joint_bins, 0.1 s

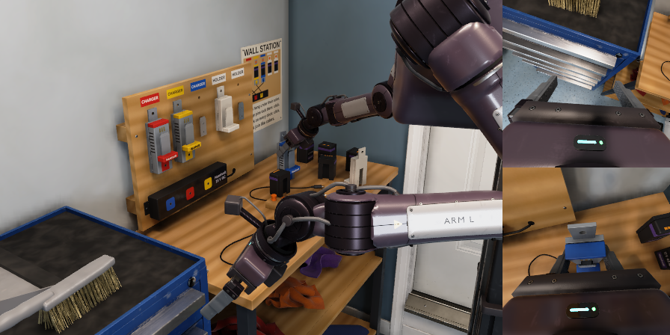R joints 17 25 40 44 -23 -29 0, 535 -648 112, 61 -27 -74, -40 -92 0, 58. L joints -42 3 22 129 -31 -42 22, 364 302 218, 65 -1 -76, 0 -100 1, 110. Torso joints 945. Base. Camera 68 941 719, 33 -87 -37, -94 -34 -3

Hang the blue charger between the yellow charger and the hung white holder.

124 126 130 140 126 121 132 111 128 128 128 128 128 128 128 255 128 128 128 128
